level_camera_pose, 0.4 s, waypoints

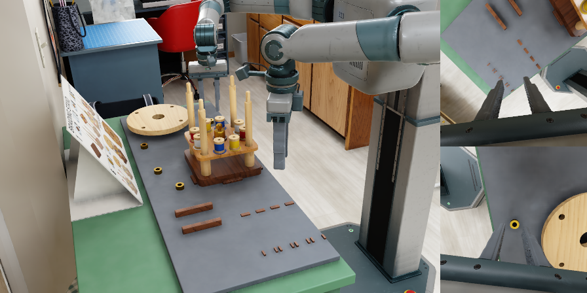R -68 674 1529, 0 100 0, -100 0 -4, 38. L 109 536 919, 0 100 0, 22 0 98, 45. Base. Camera 749, -2 48 88, 100 5 0
R483668632500600500400500496038 L527634480500600500522500598045 B500500500

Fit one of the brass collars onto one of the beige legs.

R482680632500600500400500496038
